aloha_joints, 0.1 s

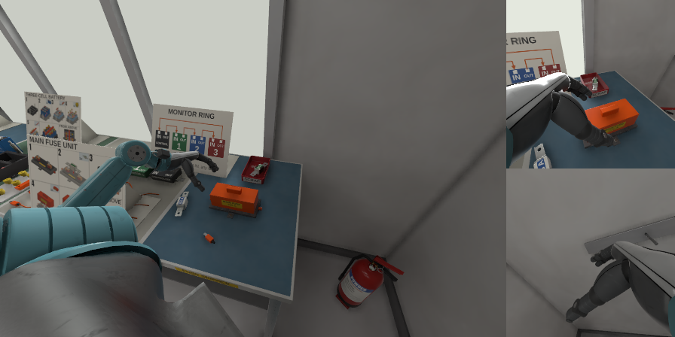R joints 59 61 -39 137 21 -98 140, 522 -306 358, 84 31 -44, 34 -94 -1, 96, tips 15 -12 123, 21 106 124, 4 106 125. L joints -33 42 57 117 84 -63 25, 346 487 166, 32 -56 -76, -87 -48 -1, 86, tips 16 4 124, 21 -97 126, 4 -98 126. Torso joints 343. Base. Head 44 38. Camera 118 60 562, 57 55 -61, 69 -72 0
[-0.568, 0.728, 0.996, 2.039, 1.461, -1.106, 0.444, 0.90, 0.016, 0.004, 0.124, 0.021, -0.097, 0.126, 0.004, -0.098, 0.126, 1.033, 1.067, -0.676, 2.400, 0.369, -1.702, 2.451, 1.00, 0.015, -0.012, 0.123, 0.021, 0.106, 0.124, 0.004, 0.106, 0.125, 0.343, 0.000, 0.000, 0.000, 0.767, 0.662]

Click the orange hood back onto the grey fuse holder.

done
